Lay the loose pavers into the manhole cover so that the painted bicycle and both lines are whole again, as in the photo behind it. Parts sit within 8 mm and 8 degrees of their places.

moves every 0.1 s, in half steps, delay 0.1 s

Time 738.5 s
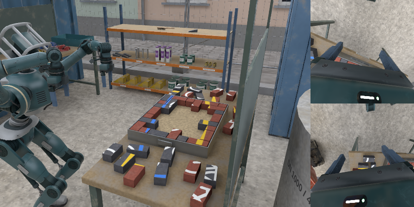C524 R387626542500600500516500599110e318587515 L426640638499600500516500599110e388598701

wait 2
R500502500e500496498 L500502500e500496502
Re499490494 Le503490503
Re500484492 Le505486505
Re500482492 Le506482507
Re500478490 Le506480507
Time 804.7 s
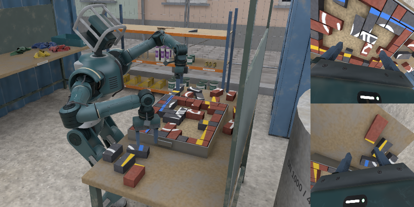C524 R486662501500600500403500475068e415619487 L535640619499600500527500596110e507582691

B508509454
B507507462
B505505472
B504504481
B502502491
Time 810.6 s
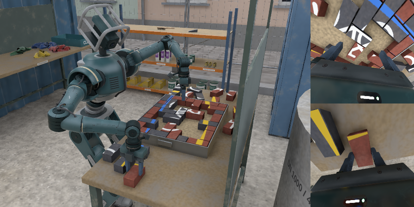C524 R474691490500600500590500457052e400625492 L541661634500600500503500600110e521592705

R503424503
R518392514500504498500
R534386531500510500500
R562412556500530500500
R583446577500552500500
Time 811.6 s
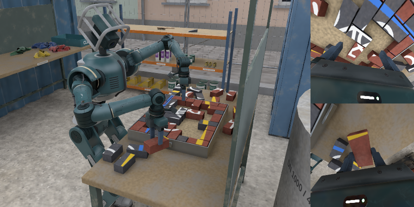C524 R501665515500600500552500414052e430622496 L541661634500600500503500600110e521592705

R597496593498570498500
R597494591500568498500
R597496591500568498500
R597500591500568498500
R594506589500566498500
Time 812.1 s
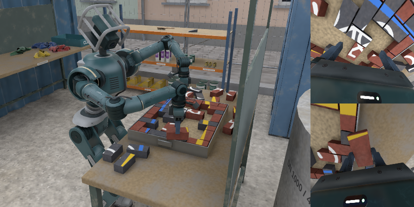C524 R527665540499600500491500400052e459622512 L541661634500600500503500600110e521592705

R579518574500548498500
R560526554500526498500
R533522527500512498500
R512512508500504498500
hold
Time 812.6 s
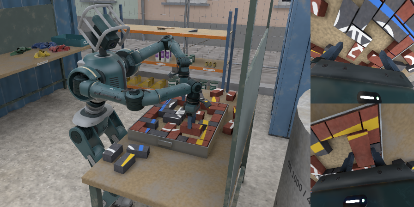C524 R545671558499600500456500410052e475622533 L541662634500600500503500600110e521592705

hold
R498498498
hold
hold
R500496500
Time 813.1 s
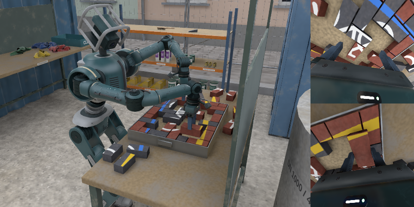C524 R545672557500600500456500410052e475623532 L541662634500600500503500600110e521592705

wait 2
R498500509500498500500
R498502517
R498508517500496500500
R499510513
R497512507
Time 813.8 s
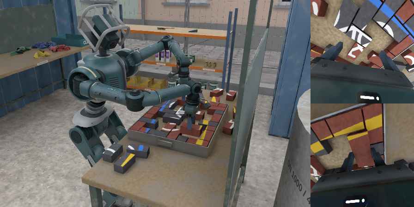C524 R545673560500600500458500409052e475623533 L541662634500600500503500600110e521592705

R498512502
R500518498
R500524498
R500526500
R500526500
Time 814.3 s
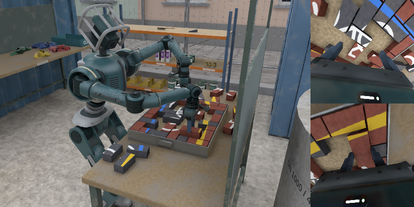C524 R545678560500600500458500409052e475626533 L541662634500600500503500600110e521592705

R500520500
R500516500
R498508500
R498504500
R500498500
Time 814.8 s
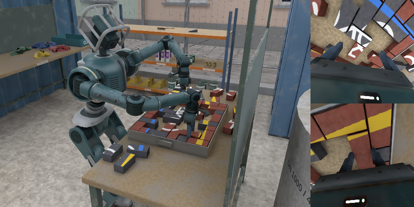C524 R545684560500600500458500409052e474629534 L541662634500600500503500600110e521592705

hold
hold
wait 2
R500500500500500500516
hold
hold
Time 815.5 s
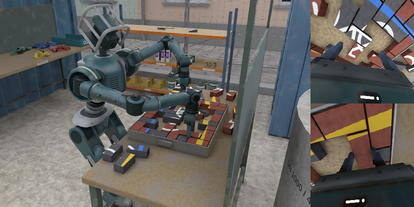C524 R545685560500600500458500409052e475629534 L541662634500600500503500600110e521592705

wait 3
R500500500
hold
hold
R498468500 L517502529500490500460
R493436495 L535504562500478500460
